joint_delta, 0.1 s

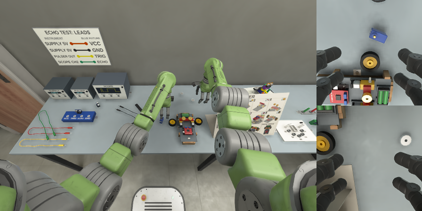R joints 10 60 19 6 32 -102 22, 694 -302 946, 0 0 -100, 100 1 0, 63, tips 19 -39 146, 18 39 147, -18 40 147, -18 -39 147. L joints -26 23 47 36 50 -134 -104, 567 -39 957, -1 1 -100, 100 0 -1, 70, tips 18 43 146, 18 -43 146, -18 -43 147, -18 43 147. Torso joints 758. Base. Head 0 52. Camera 112 -3 1598, 62 0 -79, 0 -100 0

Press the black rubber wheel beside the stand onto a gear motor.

R499493512497501498502501t500500500i500500500m500500500r500500500 L501495505502502497502501t500500500i500499500m500499500r500500500 B521453500
